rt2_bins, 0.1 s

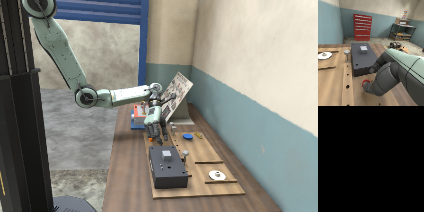R 583 113 867, 44 -17 -88, -23 -97 7, 21, tips 19 28 149, 20 84 150, 8 53 89, -13 48 80. Base. Camera 748 -782 1343, -20 92 -32, 97 23 7

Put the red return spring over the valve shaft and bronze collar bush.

0 127 128 127 128 128 128 208 128 128 128 128 128 128 128 128 128 128 128 128 128 128 128
